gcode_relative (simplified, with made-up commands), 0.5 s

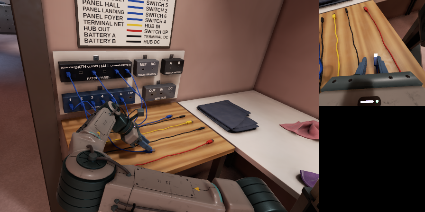R 344 -344 28, -67 -24 -71, -33 94 -1, 30. Base. Camera 303 333 555, 2 -89 -45, -99 -8 11

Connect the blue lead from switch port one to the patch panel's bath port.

G91 G1 X-0.6 Y7.3 Z-7.1 A0.0 B0.0 C0.0 S30.3
